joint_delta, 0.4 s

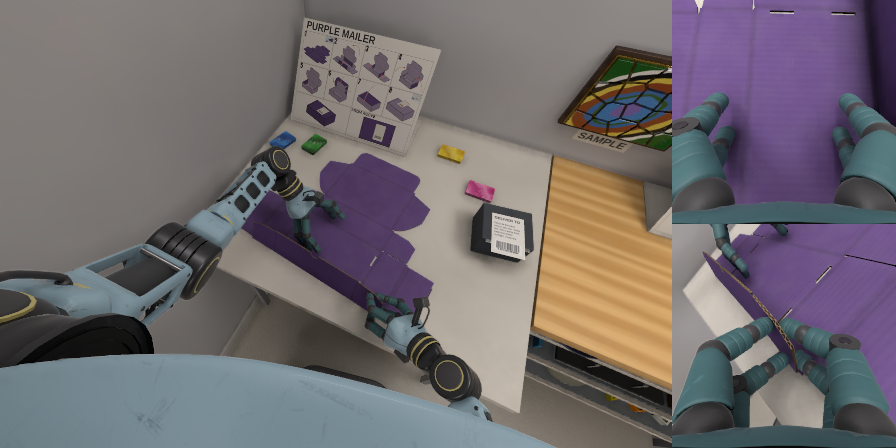R joints -38 8 -17 111 53 -29 52, 315 -27 861, 58 64 -50, 46 -77 -45, 4, tips 19 -17 131, 19 4 128, -19 15 131, -19 -3 127. L joints 33 12 -20 48 60 -89 -18, 480 133 847, -21 -60 -77, -95 33 0, 100, tips 19 58 131, 19 -58 131, -19 -59 131, -19 59 131. Torso joints 829. Base. Head 13 59. Camera 111 14 1514, 51 12 -85, 23 -97 0

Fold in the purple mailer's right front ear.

R545595455515487483394496t500505499i500499499m500497499r500497502 L503493501468501514478501t500500500i500500501m500527503r500470503 T499 B500500500
